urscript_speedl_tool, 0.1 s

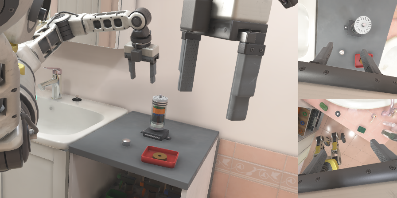R 85 89 368, 0 100 0, 36 0 -93, 110. L 1 214 1039, 13 96 25, 89 0 -46, 69. Base. Camera 453, 3 27 96, 99 -11 0

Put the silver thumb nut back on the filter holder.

speedl(in_tool([0.000, 0.000, 0.000, 0.00, 0.00, 0.00]), a=5) # right
rq_move(0) # right
speedl(in_tool([-0.128, -0.020, 0.139, 0.20, -0.28, -0.56]), a=5) # left
rq_move(110) # left
set_base([0.000, 0.000, 0.00])
